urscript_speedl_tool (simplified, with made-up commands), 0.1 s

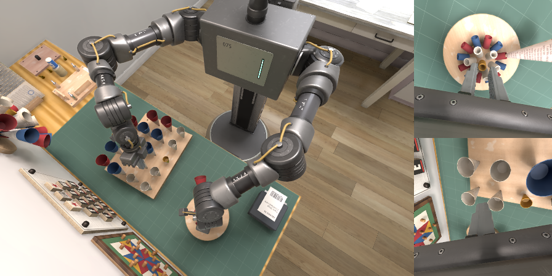R -320 747 211, -4 95 -32, 21 32 92, 0. L -60 825 25, -11 99 3, 34 1 94, 21. Base. Camera 925, -6 91 40, 100 7 0

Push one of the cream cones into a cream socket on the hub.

right: speedl(in_tool([0.152, -0.114, 0.040, -0.37, 0.22, 0.20]), a=5)
right: rq_move(254)
left: speedl(in_tool([-0.004, 0.004, 0.000, -0.11, -0.02, 0.71]), a=5)
left: rq_move(207)
set_base([0.000, 0.000, 0.00])
